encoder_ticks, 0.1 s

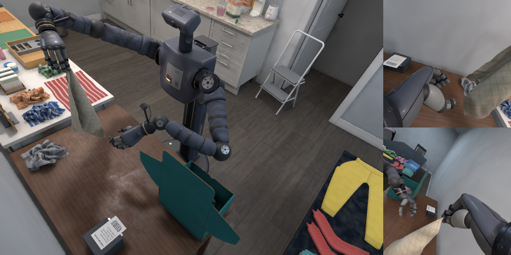R joints 115 27 -82 51 137 -78 -43, 614 -88 542, 7 34 -94, 21 92 34, 0, tips 14 43 125, 21 51 126, 5 48 126, -13 47 122, -28 49 110. L joints 41 48 -46 126 30 -53 109, 545 80 249, 28 -81 -51, -95 -33 0, 42, tips 15 -18 124, 21 -75 126, 4 -75 125, -12 -75 122, -27 -78 109. Torso joints 705. Base. Camera 868 768 1057, -55 -44 -71, -70 71 11
3356,2356,1121,2627,3608,1157,1556,0,14,43,125,21,51,126,5,48,126,-13,47,122,-28,49,110,2514,2597,1521,3482,2385,1442,3284,42,15,-18,124,21,-75,126,4,-75,125,-12,-75,122,-27,-78,109,705,0,0,2048

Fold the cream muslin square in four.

3348,2328,1139,2562,3624,1096,1500,0,18,70,114,20,35,119,5,41,122,-13,48,122,-27,49,109,2518,2606,1521,3469,2410,1480,3260,42,15,-19,124,21,-75,126,4,-76,125,-12,-75,122,-27,-78,109,705,0,0,2048
